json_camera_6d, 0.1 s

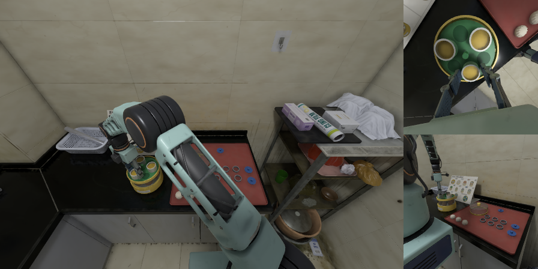R -332 186 730, 1 76 65, 87 32 -38, 57. Base. Camera 763, 0 -75 -66
{"arm": {"position": [-0.332, 0.186, 0.730], "rotation": [0.495, -0.570, 0.656, 0.869, 0.320, -0.378], "gripper": 0.057}, "base": [0.000, 0.000, 0.000]}

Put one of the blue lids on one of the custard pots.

{"arm": {"position": [-0.332, 0.181, 0.726], "rotation": [0.496, -0.571, 0.655, 0.869, 0.320, -0.379], "gripper": 0.057}, "base": [0.000, 0.000, 0.000]}
